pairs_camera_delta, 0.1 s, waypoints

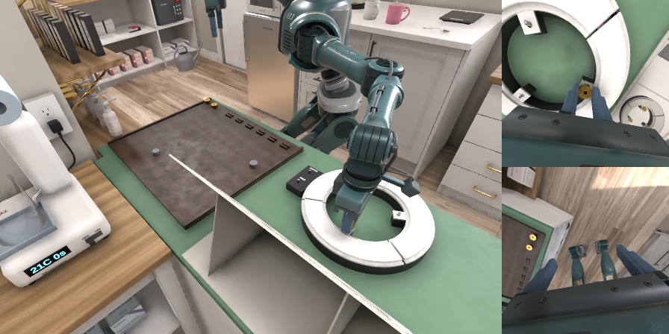R -136 -563 1166, 5 76 65, 11 -65 75, 110. L 214 120 620, 5 77 64, -60 54 -60, 24. Base. Camera 559, -5 -76 -65

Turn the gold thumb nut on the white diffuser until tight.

R: position x=+0 y=+0 z=+0 | L: position x=+0 y=+0 z=+0 rotation rx=+1.3 ry=+22.6 rz=+18.9 grip=-24 | base forward=+0 left=+0 turn_left=+0.0
